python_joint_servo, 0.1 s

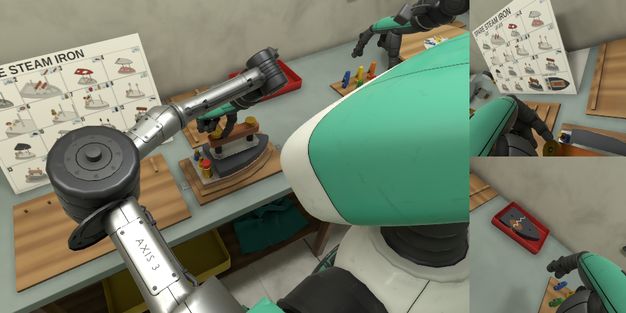R joints 99 112 -57 130 91 -80 32, 381 -420 242, 1 0 -100, 98 -20 1, 96, tips 15 -12 123, 24 106 124, 6 106 125, -10 40 66, -21 39 59. L joints 119 7 -97 94 70 -101 114, 519 -52 151, 5 2 -100, -86 -52 -5, 12, tips 15 -28 124, 15 -66 126, 6 -44 74, -10 -40 66, -21 -39 60. Torso joints 175. Base. Camera 73 240 655, 53 -41 -75, -63 -78 -2
right.servo_j([1.722, 1.957, -0.992, 2.271, 1.585, -1.394, 0.559])
right.gripper.move(0.096)
right.move_thumb(0.015, -0.012, 0.123)
right.move_index(0.024, 0.106, 0.124)
right.move_middle(0.006, 0.106, 0.125)
right.move_ring(-0.010, 0.040, 0.066)
right.move_little(-0.021, 0.039, 0.059)
left.servo_j([2.073, 0.124, -1.693, 1.635, 1.218, -1.764, 1.995])
left.gripper.move(0.012)
left.move_thumb(0.015, -0.028, 0.124)
left.move_index(0.015, -0.066, 0.126)
left.move_middle(0.006, -0.044, 0.074)
left.move_ring(-0.010, -0.040, 0.066)
left.move_little(-0.021, -0.039, 0.060)
torso.move(0.175)
base.move(0.000, 0.000, 0.000)

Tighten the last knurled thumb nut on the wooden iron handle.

right.servo_j([1.722, 1.958, -0.994, 2.271, 1.585, -1.392, 0.559])
right.move_thumb(0.015, -0.013, 0.123)
right.move_middle(0.006, 0.107, 0.125)
left.servo_j([2.071, 0.117, -1.694, 1.626, 1.224, -1.771, 1.990])
left.gripper.move(0.000)
left.move_thumb(0.016, -0.045, 0.119)
left.move_index(0.017, -0.049, 0.121)
left.move_middle(0.006, -0.044, 0.072)
left.move_ring(-0.010, -0.040, 0.063)
left.move_little(-0.021, -0.039, 0.058)
